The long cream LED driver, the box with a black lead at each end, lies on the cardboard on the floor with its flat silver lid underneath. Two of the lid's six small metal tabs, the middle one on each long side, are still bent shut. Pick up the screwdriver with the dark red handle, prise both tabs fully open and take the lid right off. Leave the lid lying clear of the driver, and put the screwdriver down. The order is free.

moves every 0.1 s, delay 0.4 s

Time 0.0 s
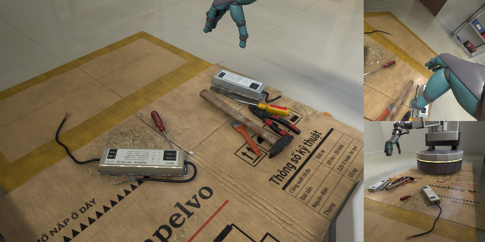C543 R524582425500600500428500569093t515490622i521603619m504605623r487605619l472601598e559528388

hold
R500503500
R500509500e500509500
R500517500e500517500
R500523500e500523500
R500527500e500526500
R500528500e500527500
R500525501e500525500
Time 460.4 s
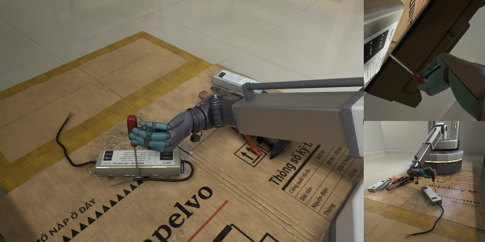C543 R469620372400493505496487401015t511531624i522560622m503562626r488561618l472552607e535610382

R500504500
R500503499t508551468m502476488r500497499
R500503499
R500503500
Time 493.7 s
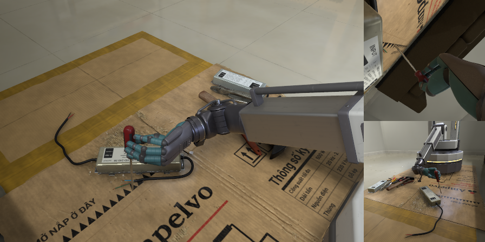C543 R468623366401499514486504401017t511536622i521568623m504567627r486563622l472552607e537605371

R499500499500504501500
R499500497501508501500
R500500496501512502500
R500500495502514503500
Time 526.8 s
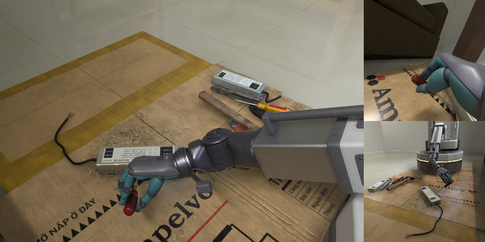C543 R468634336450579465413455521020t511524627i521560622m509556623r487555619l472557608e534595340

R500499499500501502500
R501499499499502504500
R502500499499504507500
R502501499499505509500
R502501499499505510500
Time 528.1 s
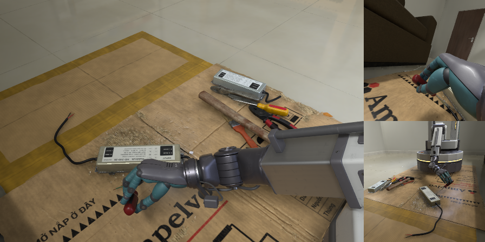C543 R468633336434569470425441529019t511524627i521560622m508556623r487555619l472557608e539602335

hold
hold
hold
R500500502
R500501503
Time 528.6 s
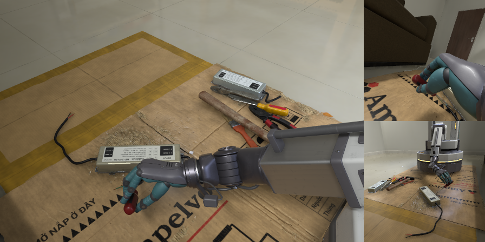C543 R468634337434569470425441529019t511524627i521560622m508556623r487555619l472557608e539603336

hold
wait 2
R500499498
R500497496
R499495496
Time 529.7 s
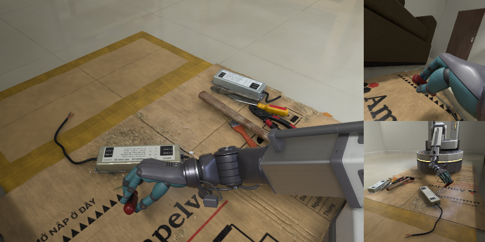C543 R468633336434569470425441529019t511524627i521560622m508556623r487555619l472557608e539601335

hold
hold
R500500502
R499500504
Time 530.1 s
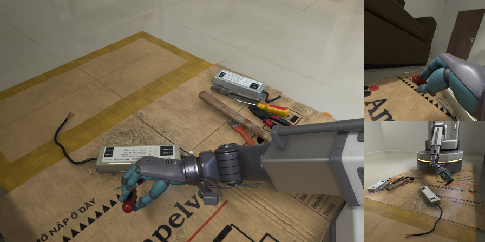C543 R468630335434569470425441529019t511524627i521560622m508556623r487555619l472557608e539599335

R499500505
R499500505
R498500505
R498499505
hold
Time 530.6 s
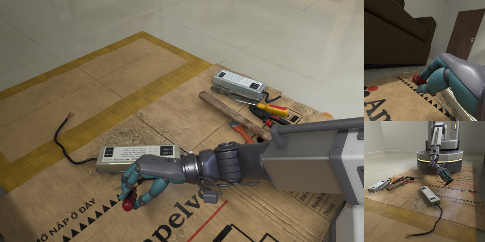C543 R468630337434569470425441529019t511524627i521560622m508556623r487555619l472557608e539599336

hold
hold
hold
hold
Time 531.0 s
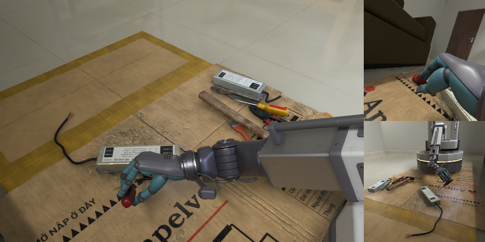C543 R467630339434569470425441529019t511524627i521560622m508556623r487555619l472557608e538599338

hold
R500501502
R500502503
hold
Ri500499500
hold
Rt497516498
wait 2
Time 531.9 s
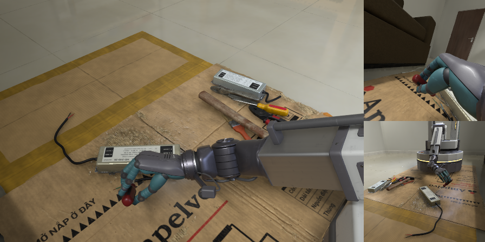C543 R467630339434569470425441529019t511524627i521560622m508556623r487555619l472557608e538600338

hold
hold
hold
R500500502
R500501503
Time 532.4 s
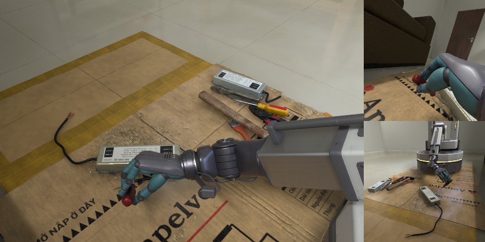C543 R467630339434569470425441529019t510524628i521559622m508556623r487554619l472557608e538600338

hold
hold
hold
hold
hold
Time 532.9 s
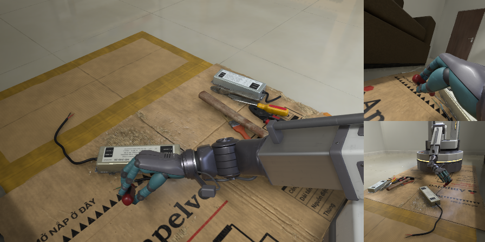C543 R467630340434569470425441529019t511524628i521559622m508556623r487554619l472557608e538600339

hold
hold
R500500498
R500498495
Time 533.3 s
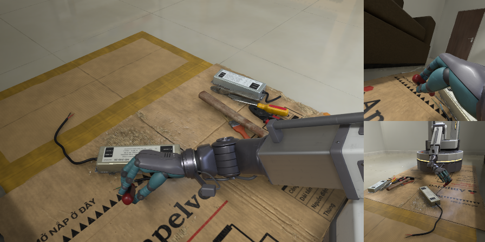C543 R467630340434569470425441529019t511524628i521559622m508556623r487554619l472557608e538600339

R500496493
R500493493
R501495495
hold
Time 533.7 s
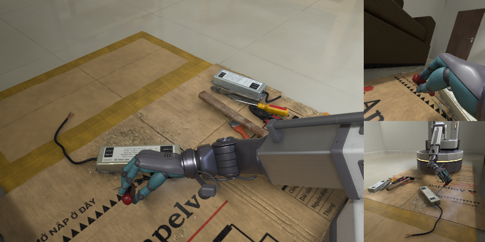C543 R467630339434569470425441529019t510524628i521559622m508556623r487554619l472557608e538599338

R500500500
hold
hold
R500500500
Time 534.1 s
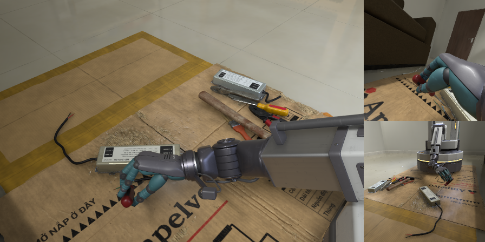C543 R467628337434569470425441529019t510524628i521559622m508556623r487554619l472557608e539598336

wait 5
R502498500
R504497500
R504499499502501499500
R502502498503501498500
R500504498504501498500
R500505498504501499500
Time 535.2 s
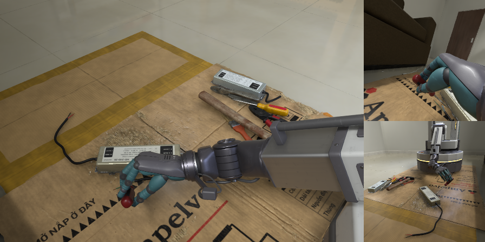C543 R468628337434569470425441529019t510524628i521559622m508556623r487554619l472557608e539597336

R500506498503501499500
R500506499503502499500
R499505499503502498500
R499504498503501498500
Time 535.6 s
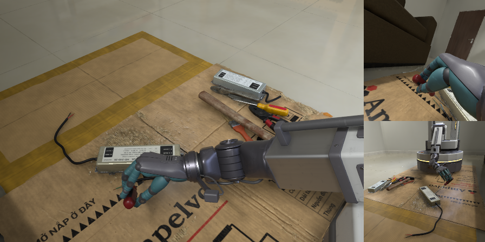C543 R468629336436572474424442528019t510524628i521559622m508556623r487554619l472557608e539597334

R500503498502500499500
R500501500501500500500
hold
hold
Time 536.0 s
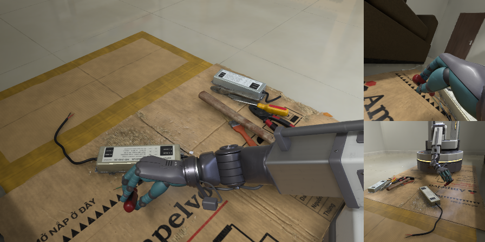C543 R468631336437574479423442527019t510524628i521559622m508556623r487554619l472557608e539597332

hold
hold
hold
hold
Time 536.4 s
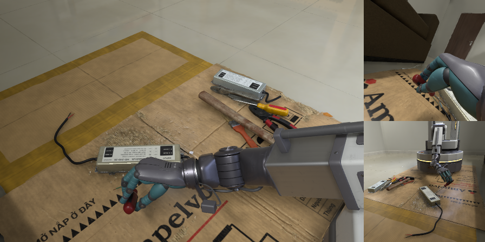C543 R468632336437575480423442526019t510524628i521559622m508556623r487554619l472557608e539598332

hold
hold
R501501501
R501502502
R500502501
hold
R500500500
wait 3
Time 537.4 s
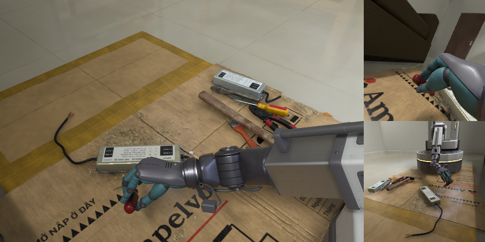C543 R468633336437575480423442526019t510524628i521559622m508556623r487554619l472557608e539598332

hold
hold
hold
hold
hold
R500501501
R500502501
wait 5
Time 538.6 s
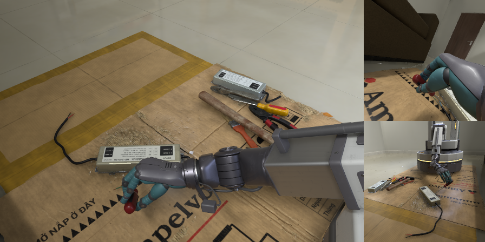C543 R468633336437575480423442526019t510524628i521559622m508556623r487554619l472557608e539599332

hold
hold
hold
R500500501
R500501502
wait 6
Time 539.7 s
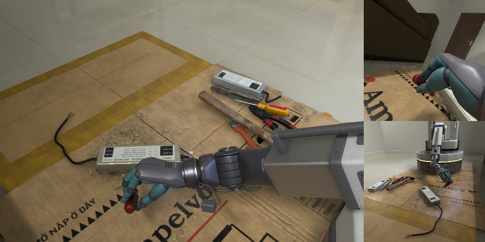C543 R468634337437575480423442526019t510524628i521559622m508556623r487554619l472557608e539599333

hold
hold
R500500501
hold
R500501501
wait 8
R499500501
R499500502
hold
hold
R500501501
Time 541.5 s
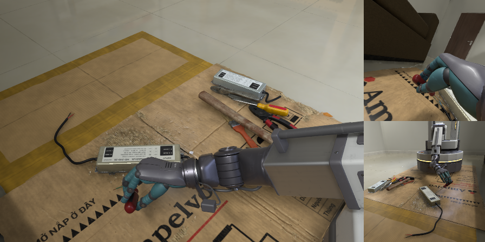C543 R468634337437575480423442526019t510524628i521559622m508556623r487554619l472557608e539599333

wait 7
R500500501
R499499502499501501500
R499498502498502502500
R500497503497502502500
R500497503496501502500
R500497504496501502500
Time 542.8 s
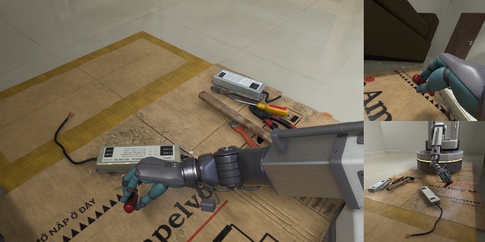C543 R468634337437575480423442526019t511524628i521559622m508556623r487554619l472557608e539599333

R500497504497502502500
R501497504497502502500
R501497503497502502500
R500497503497501502500
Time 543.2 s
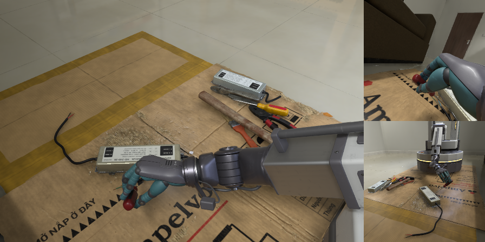C543 R468632338434572478425441531019t511524628i521559622m508556623r487553619l472557608e539600334

hold
R500499501499500501500
hold
R500500500
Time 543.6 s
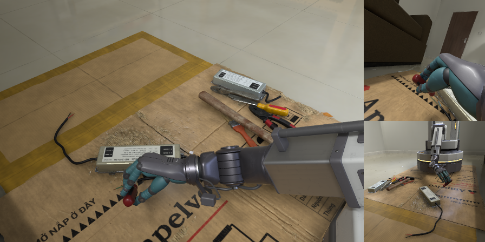C543 R468631340431569477428440535019t510524628i521559622m508556623r487554619l472557608e540600334

hold
hold
hold
hold
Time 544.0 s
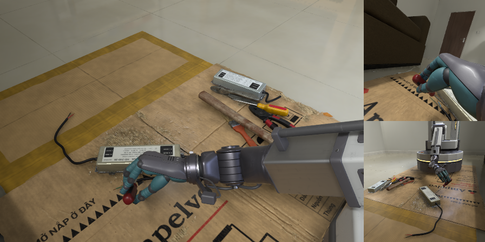C543 R468630340431568476429440536019t510524628i521559622m508556623r487554619l472557608e540600335

hold
hold
hold
R500501501
R500501502
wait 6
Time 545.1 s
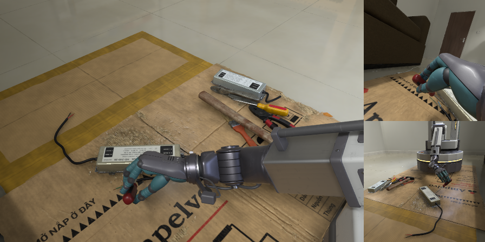C543 R468631340430568476429440536019t510524628i521559622m508556623r487553619l472557608e540600335

hold
hold
R500501501
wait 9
R500502500501500499500
R500503499503499498500
R499504498503499498500
R499504498503499498500
R500504498503499499500
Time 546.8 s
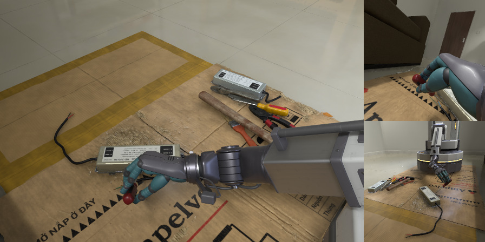C543 R468631340431568476429440536019t511524628i521559622m508556623r487553619l472557608e540601335

R500504498503499499500
R500505498503499498500
R500505498503499498500
R500505498503499498500
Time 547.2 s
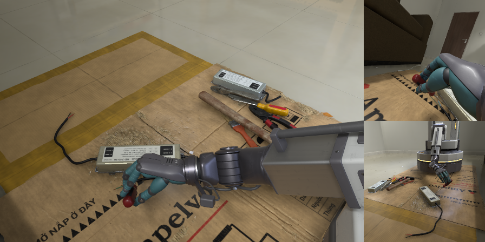C543 R468632339433571478427440532019t511523628i521559622m508556623r487553619l472557608e539600334

R499505498504499498500
R499505498504499498500
R500505498503499498500
hold
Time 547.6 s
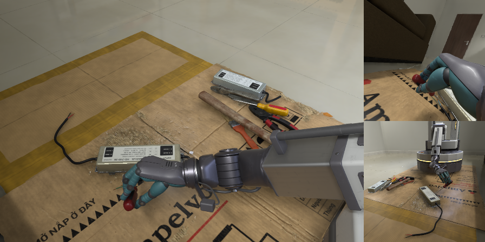C543 R468634338434573481425440528020t511523628i521559622m508556623r487552618l472557608e539601333

hold
hold
hold
hold
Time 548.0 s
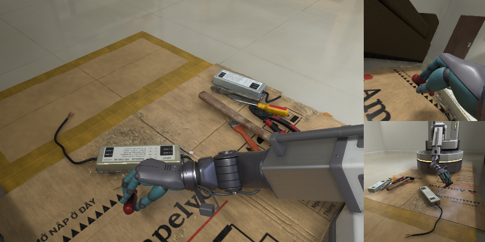C543 R468635337436575483424440525020t510523628i521559622m508556622r487552618l472557608e539601332

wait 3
R500499501499500500500
R500498502497500501500
R500497503496501501500
R500497503496501502500
R500496503497501502500
R500496504497501502500
R500496504496501501500
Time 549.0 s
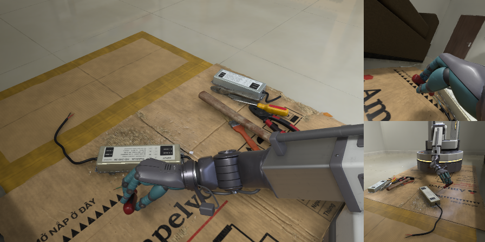C543 R468635338435574482424440526019t510523628i521559622m508556622r487552618l472557608e539601333

R500497503496501501500
R500497503496501502500
R501497503497501502500
R501496503497501502500t498516498
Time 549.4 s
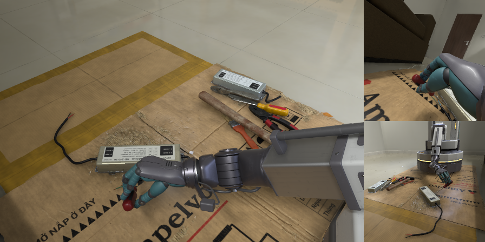C543 R468633339433572479426440530020t510523628i521559622m508556623r487552618l472557608e539601334

R501496501497501501500
R500496498
R500495496
R501493499498501501500
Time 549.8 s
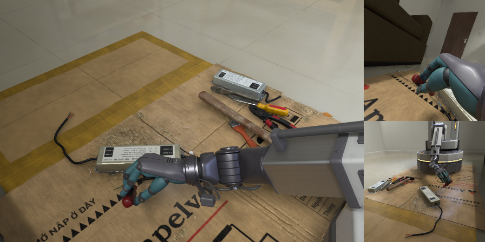C543 R468632340431569477428440534020t510523628i521559622m508556623r487552618l472557608e540601335

R501492502496501501500
R501492504495501502500
R500492505495501502500
R500492505494502501500
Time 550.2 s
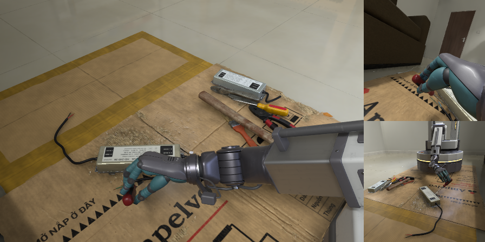C543 R468630339431568476429440536019t509523628i521559622m508556623r487552618l472557608e540599334

R500492505494502501500
R501492505494502502500
R501493506494501502500
R500493506494501501500
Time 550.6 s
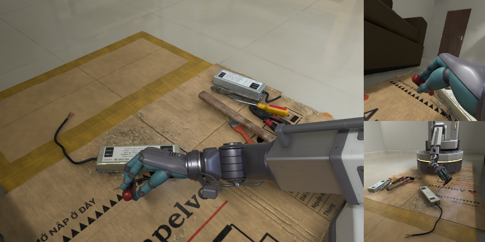C543 R468626341429564472431441542019t509523628i521559622m508556623r487552618l472557608e541597335

R500493507494502501500
R500494508494502501500
R499494508494502501500
R499494508493501501500
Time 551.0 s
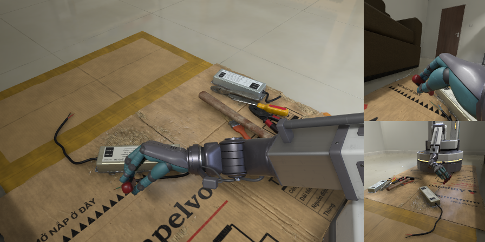C543 R468623343427560468433444548019t509523628i521559622m508556623r487552618l472557608e541596337

R499495508493501501500
R500495508493502501500
R500495509494502500500
R500496509494502500500
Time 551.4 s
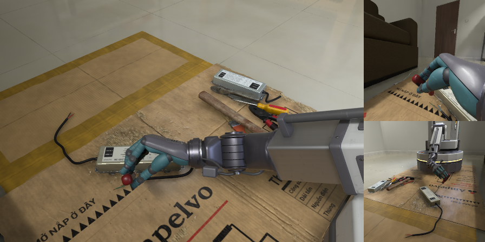C543 R468620346425556465435448555019t509523628i521559622m508556623r487552618l472557608e541595339

R500496509493501501500
R500496508493501501500
R499496509494502501500
R499496509494502500500
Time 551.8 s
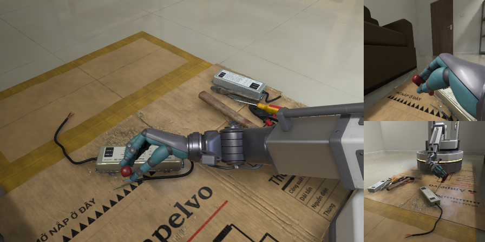C543 R468618349424552461436453561019t509523628i521559622m508556623r487552618l472557608e541594342

R500496510493502500500
R500497509493502501500
R500497509493502501500
R500497509494501501500
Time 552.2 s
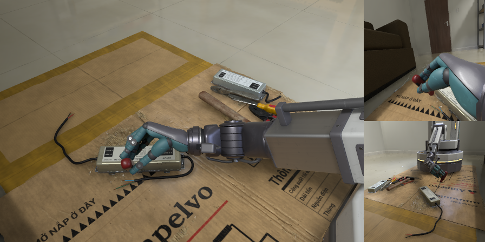C543 R468616353423548458438458567019t509523628i521559622m508556623r487552618l472557608e541593345

R500497510494501500500
R500498510493502500500
R501498509493502501500
R501498509494502501500
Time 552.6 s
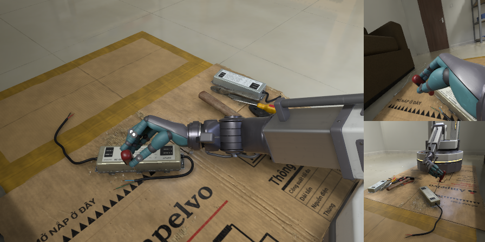C543 R467614356421543456440464572019t509523628i521559622m508556623r487552618l472557608e541593348

R500498509494501500500
R500499509494501500500
R500499508495501501500
R500499504497501501500
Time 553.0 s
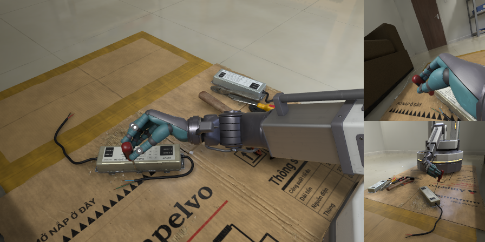C543 R468613360420538454442471576019t509523628i521559622m508556623r487552618l472557608e541593351

hold
R501500500
hold
hold
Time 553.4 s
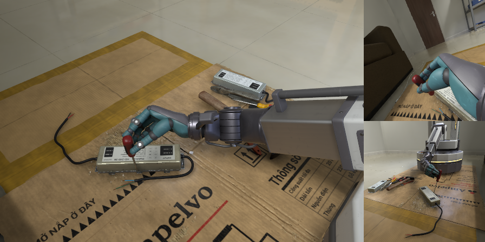C543 R468613363419533452443476579019t508523628i521559622m508556623r487552618l472557608e541593353

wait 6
R499500500499503500500
R499500500499507500500
R500501500499508499500
R501502499498508499500
R501502500498506500500
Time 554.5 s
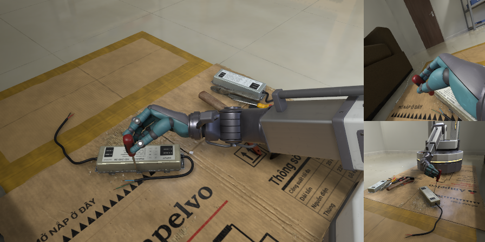C543 R468613364419533452444477580019t508523628i521559622m508556623r487552618l472557608e541593352

R501503500
R501504500500501500500
R501503500500501500500
hold
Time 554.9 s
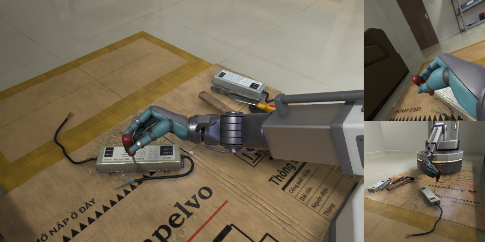C543 R468613364414533461453479586019t508523628i521559622m508556623r487552618l472557608e541593347

hold
R500500500
hold
hold
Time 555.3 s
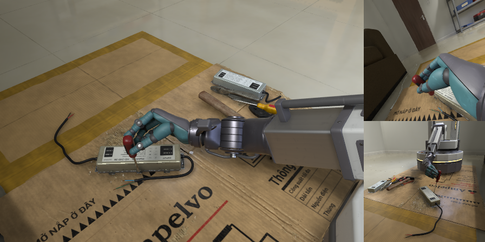C543 R468614364413532463455479587019t508523628i521559622m508556623r487552618l472557608e542594346

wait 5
R500501501
R500502501
R500503501
R500503501
hold
hold
hold
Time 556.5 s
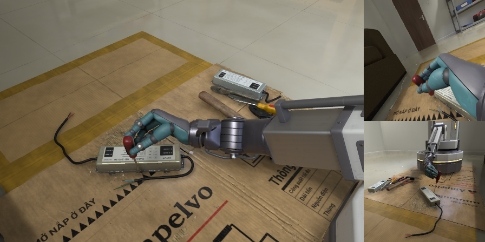C543 R468615364413532463455479587019t508523628i521559622m508556623r487552618l472557608e541595347

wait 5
R501501500
R500502500
R500503501
hold
hold
R500501500
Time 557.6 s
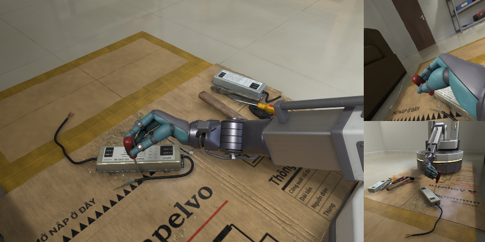C543 R468616364413532463455479587019t508523628i521559622m508556623r487552618l472557608e541595347

hold
hold
hold
hold
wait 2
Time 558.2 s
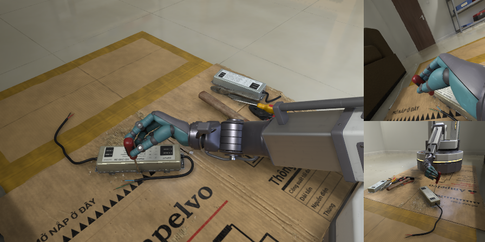C543 R468616364413532463455479587019t509523628i521559622m508556623r487552618l472557608e541596347

hold
hold
R500501500
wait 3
R500502499501500500500
R500502497503500500500
R500502495503500500500
R500502495503500500500
R500502496503500500500
R500502496503500500500
R500502496503500500500
R500502495504500500500
